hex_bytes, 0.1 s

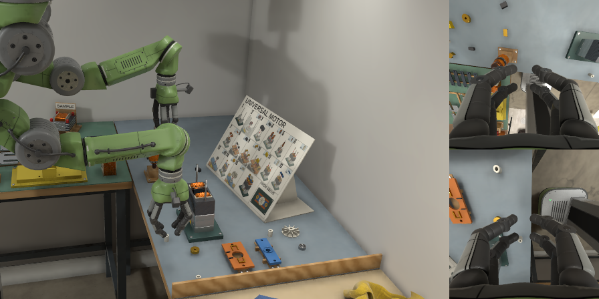R -94 793 1216, 0 100 0, -96 0 -29, 20, tips 18 -18 146, 18 18 147, -18 18 146, -18 -18 146. L -150 680 1638, -1 100 3, 40 3 -92, 24, tips 19 20 147, 18 -20 146, -18 -19 146, -18 19 146. Base. Camera 1703, 3 42 91, 100 -7 0

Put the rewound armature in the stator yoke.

800800800800800800D728008008008008008008008008008008008007F177E809800800800CE0800800800800800800800800800800800800800800800
